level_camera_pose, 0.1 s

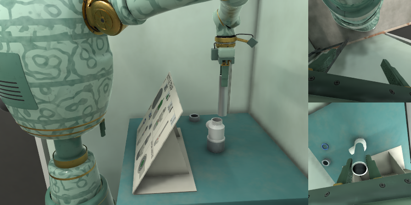R 228 268 862, 1 100 -1, -13 -1 -99, 32. L -304 541 1060, 0 100 0, -86 1 50, 110. Base. Camera 537, -2 36 93, 100 4 0
R557567466501600499487499401032 L424635515500600500414501550110 B500500500

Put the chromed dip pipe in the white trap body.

R553567466500600499495499400000
